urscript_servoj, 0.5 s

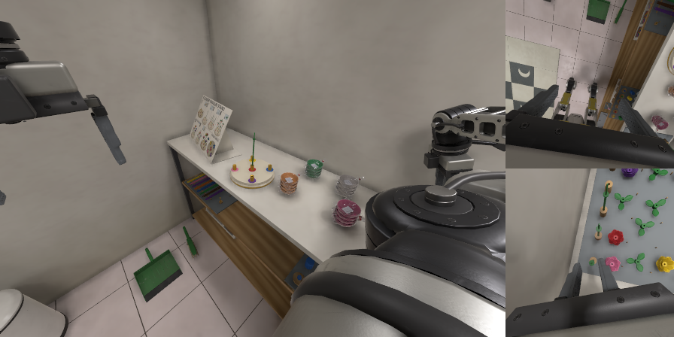R joints 69 128 -91 75 -95 82 106, -32 -742 170, -35 -15 -93, -40 91 0, 30. L joints 125 9 -95 79 124 -97 71, 404 -14 373, 0 0 -100, 0 -100 0, 110. Torso joints 412. Base. Head -45 35. Camera 102 -62 503, 58 -58 -57, -71 -71 0
servoj([1.2116, 2.2330, -1.5930, 1.3159, -1.6578, 1.4264, 1.8433]) # right
rq_move(185) # right
servoj([2.1828, 0.1579, -1.6605, 1.3831, 2.1635, -1.6933, 1.2361]) # left
rq_move(0) # left
set_torso([0.412])
set_base([0.000, 0.000, 0.0000])
set_head([-0.7853, 0.6095])

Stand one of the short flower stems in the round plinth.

servoj([1.2796, 2.1900, -1.7190, 1.2771, -1.6699, 1.3670, 1.9034]) # right
